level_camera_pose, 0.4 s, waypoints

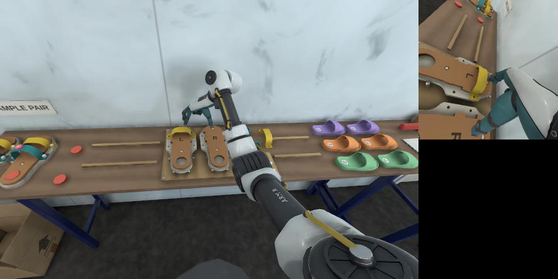R -24 482 578, 0 100 2, -98 -1 18, 96, tips 15 -11 123, 23 103 125, 7 105 125, -10 40 66, -21 40 59. Base. Head -30 40. Camera 583, 3 71 71, 100 -5 0
R494621395500600502402499518096t500500500i500500500m500500500r500500500l500500500 B500500500 E500500

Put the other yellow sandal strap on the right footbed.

R522623398500600501420499560096i500502499 E501500
